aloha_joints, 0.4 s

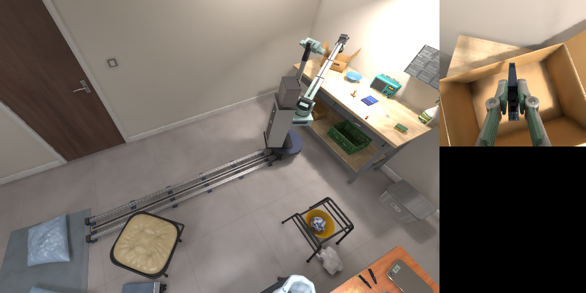R joints -54 115 220 220 -8 -83 -167, 619 739 1070, 42 35 -84, 64 -77 0, 14. Torso joints 386. Base. Camera -881 -1711 2321, 0 61 -79, 100 0 0
[-0.948, 2.014, 0.220, 0.220, -0.137, -1.457, -2.907, 0.15, 0.386, 0.000, 0.000, 0.000]

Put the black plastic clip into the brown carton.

[-0.945, 1.902, 0.202, 0.202, -0.128, -1.375, -2.897, 0.07, 0.386, 0.000, 0.000, 0.000]
